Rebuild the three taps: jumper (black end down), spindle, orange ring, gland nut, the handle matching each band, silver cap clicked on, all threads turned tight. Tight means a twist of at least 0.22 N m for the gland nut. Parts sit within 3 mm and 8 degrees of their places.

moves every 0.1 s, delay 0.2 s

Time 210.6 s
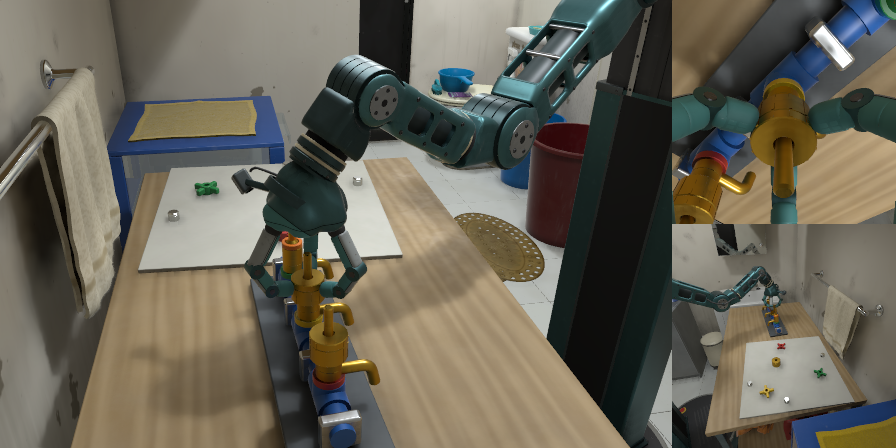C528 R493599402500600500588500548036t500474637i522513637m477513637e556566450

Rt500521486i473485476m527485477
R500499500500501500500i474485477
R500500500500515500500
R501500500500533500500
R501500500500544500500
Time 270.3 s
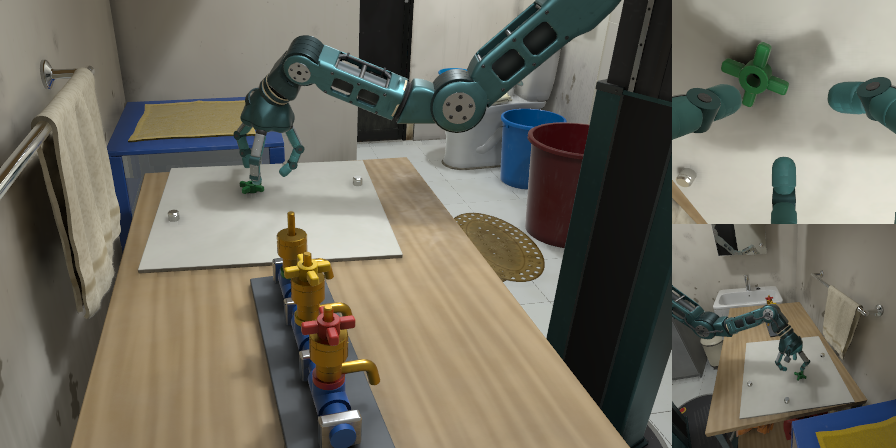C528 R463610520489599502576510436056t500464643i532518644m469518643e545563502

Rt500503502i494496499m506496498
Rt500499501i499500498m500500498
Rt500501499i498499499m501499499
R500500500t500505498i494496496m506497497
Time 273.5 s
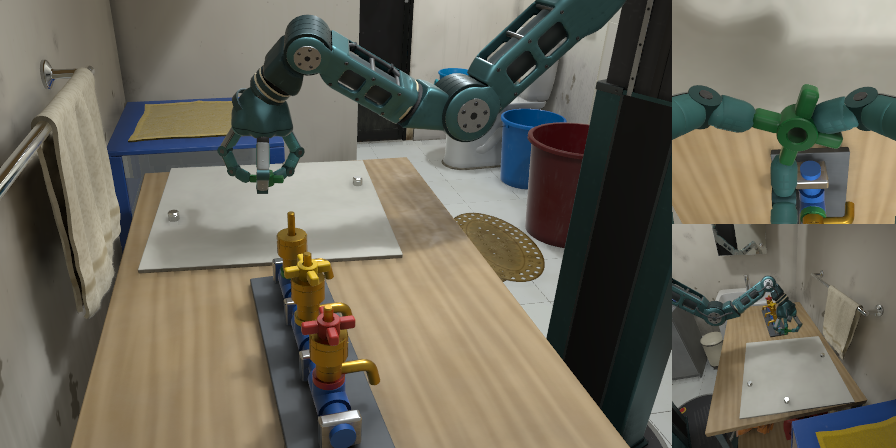C528 R472596471494600499593505464039t500471636i524514636m477513635e550566480

R514479451500489499500i492493496m506495497
R514479451499489500500i492493496m506495497
R515480451499489500500i493493496m506495497
R515483451500489500500i493493496m506495497
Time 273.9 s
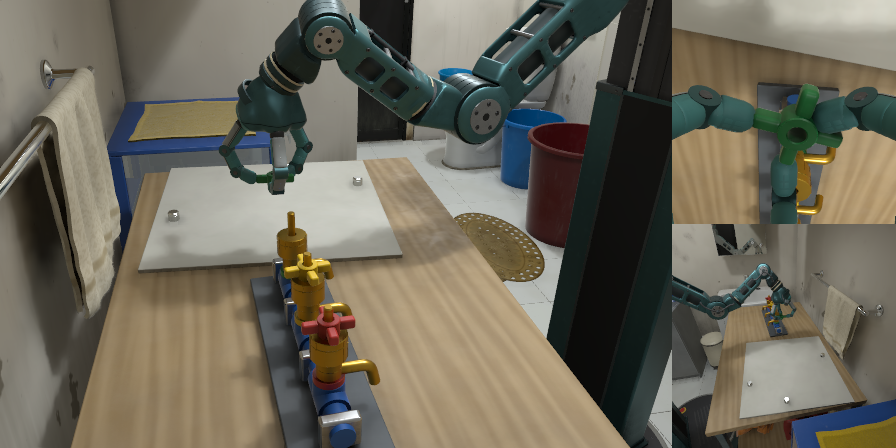C528 R478586448494600499598505481039t500471636i524514636m477513636e551563468

R513491457500491499500i493493495m506495497
R508502470500494499500i493493495m506495497
R504509484499497500500i493493496m506495497
R502507494i493493496m506495497
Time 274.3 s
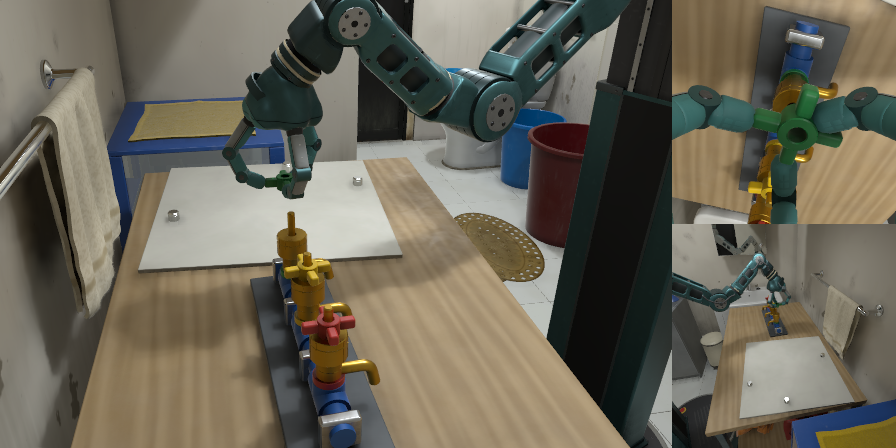C528 R484580429495600498600505495039t500471636i524514636m477513636e552559459

Ri493493496m506495497
Ri493492496m506495497
Ri493492496m506495497
R500502500t500509495i487489491m512491493
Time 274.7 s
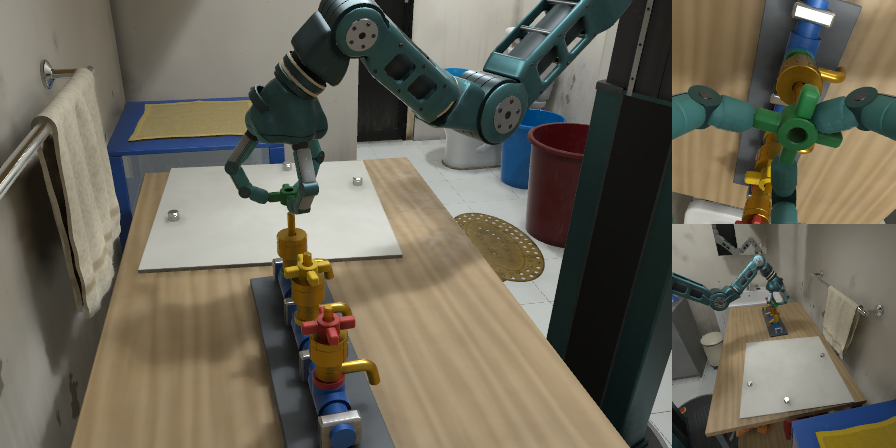C528 R485583426495600497600505497039t500471636i524514636m477513636e553560459

R501505501501499500500t500516491i479485484m520487486
R501507501502499501500t500518489i476483480m523485482
R501508500i476483480m522485483
R500510500i476483480m521486484
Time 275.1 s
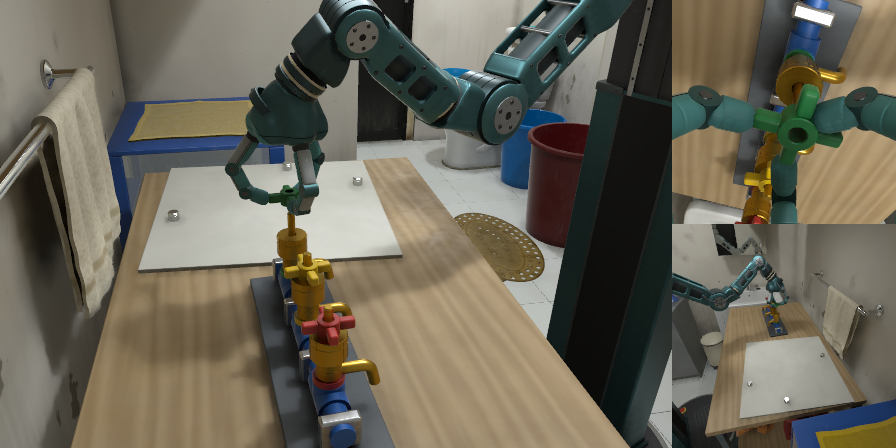C528 R485584427495600498600505498038t500472636i524514636m478513635e554561459

R500512500t500518489i476482480m520486486
R500515500i475482480m519487487
R501521501t500519487i474481477m520486486
R500525501t500522485i471480473m523485483
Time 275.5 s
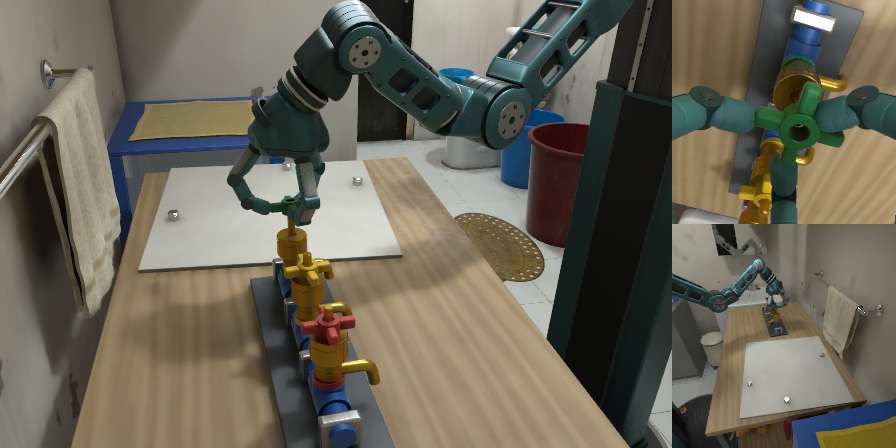C528 R485587427494600498600506498037t500472636i525514636m479512633e555562459

R500525501t500524483i469479470m526484481
R500522502t500525482i468478468m527483479
R500522502i468478468m527483479
R500519502i468478468m527483480
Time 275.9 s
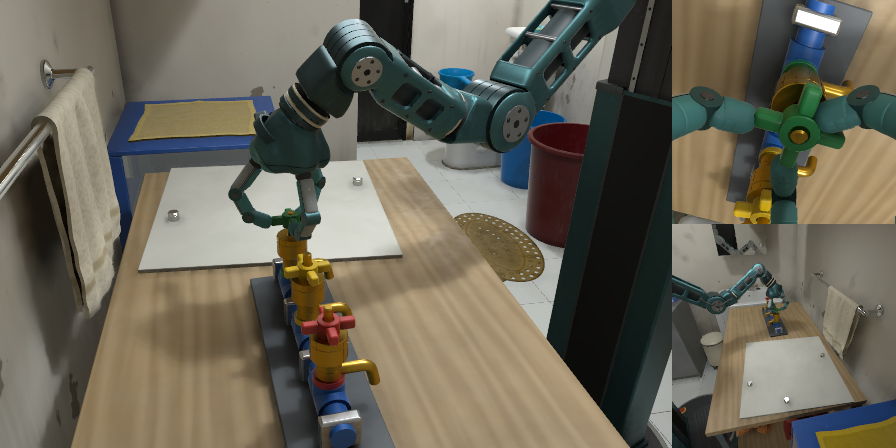C528 R485592426493600498600507498037t500472636i525514636m479512633e556564460

R500515502t500524484i466481469m529483475
hold
hold
R501505502
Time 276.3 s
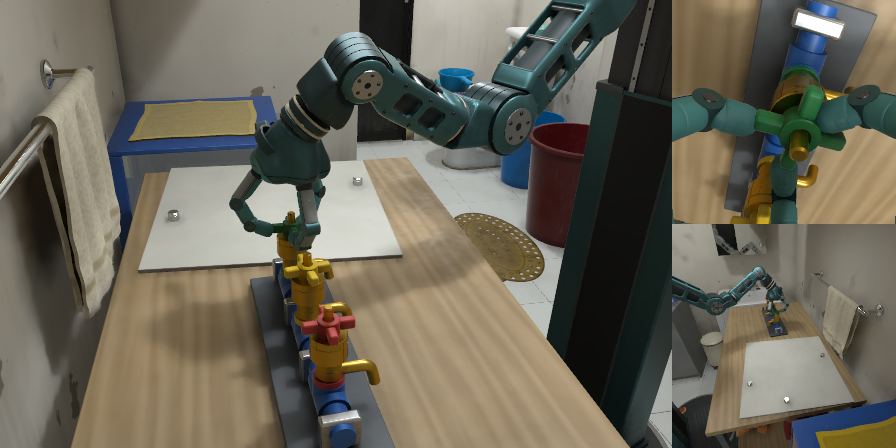C528 R485595426493600499600507498037t500474634i525514635m479512633e557564460

R501498502
R500497502
hold
hold
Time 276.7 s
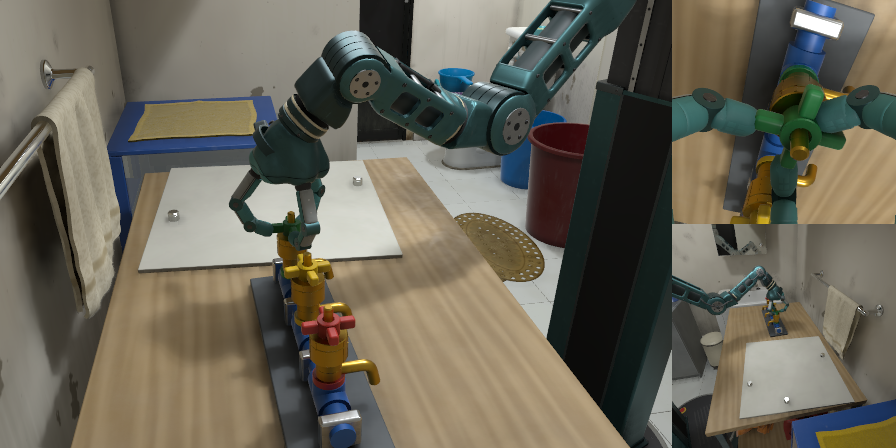C528 R485595426494600499600506498036t500474634i525514636m479512633e556564460

R500500502t500512494i479488487m517490490
R500501502t500500499i499500501m501499501
R500502502t500499499i500500501m501500500
Rt500499499i501501500m500500499
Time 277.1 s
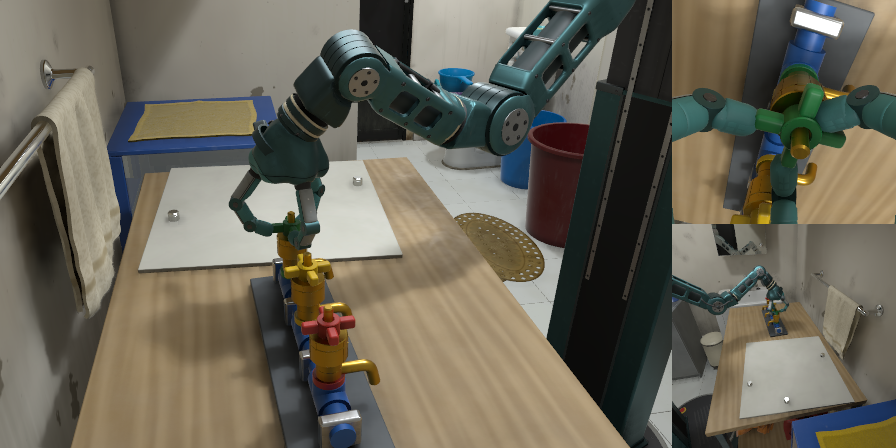C528 R485595426494600499600506498037t500473635i525514637m479512633e557564460

Rt500499499i501501499m500500499
Rt500498500i502501500m499500500
Rt500495503i505503504m495503505
R500500502t500496502i504502502m495503503
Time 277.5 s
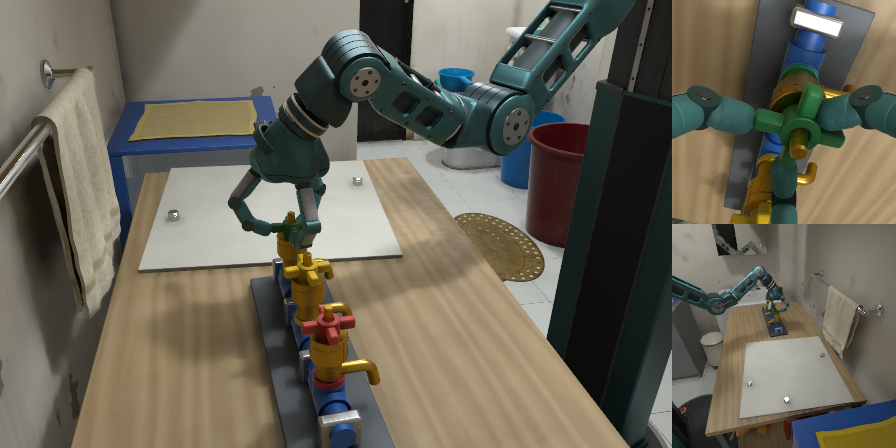C528 R485595426494600499600506498041t500471634i526515637m477513633e557564460

R500494502t500495507i510506511m489506511
R500486501t500493511i513508514m491505511
R499474500t500494509
R498466502500501500500t500499502i498499499m501500500
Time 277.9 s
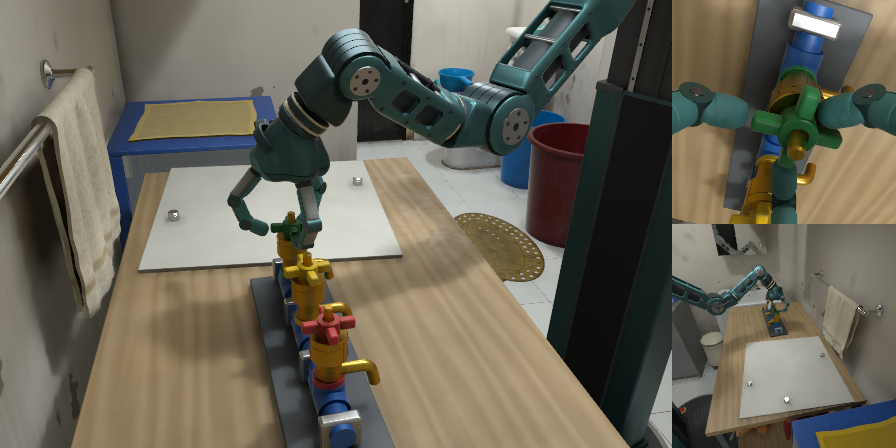C528 R485594427494600499600506498051t500466638i530517640m471517639e556564461

R492473514500502500500t500497505i498499502m498501505
R484486527500504500500t500491506i504502503m492504506
R476504539500506500500t500485506i511506504m487507506
R471516544500507500500t500482502i514508501m485508502
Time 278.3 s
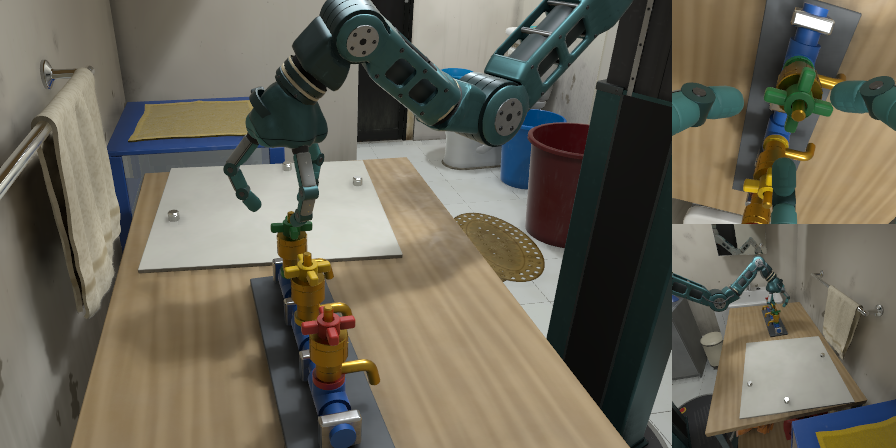C528 R484583429493600499600506497064t500461647i536521648m466520647e553560460

R470524547500507500500t500482500i515509500m485509500
R471524546500507501500t500481500i516509500m484509500
R471524546500507501500t500482500i516509500m484509500
R471524546500507501500t500482500i516509500m484509500
